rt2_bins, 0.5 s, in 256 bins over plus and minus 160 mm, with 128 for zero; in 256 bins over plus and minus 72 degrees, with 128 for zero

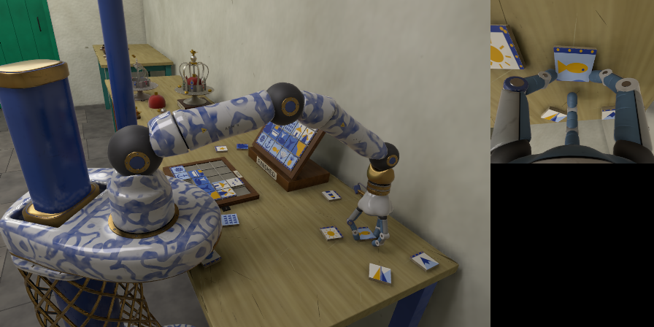R 619 263 17, 6 -12 -99, 100 -1 6, 47, tips 0 -35 146, 29 21 146, -21 12 143. Base. Camera 423 -533 626, -20 86 -47, 97 25 4

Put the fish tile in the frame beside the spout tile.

0 120 130 136 127 128 130 197 128 128 128 129 126 128 128 128 128 128 128 128
